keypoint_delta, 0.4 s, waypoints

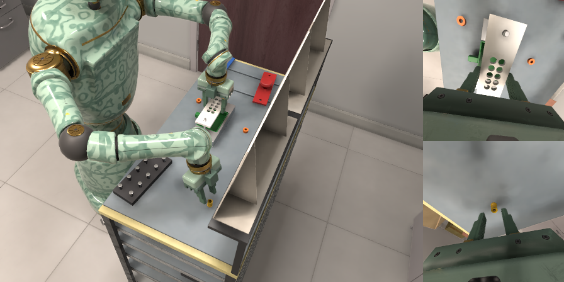R 30 920 548, 19 97 -15, 63 -1 77, 35. L 50 878 877, 1 100 -1, 91 -1 -42, 55. Base. Camera 984, 3 77 63, 100 -4 0

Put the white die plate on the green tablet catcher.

R503502499500501500500501500 L502550499489502507503499501 B500500500
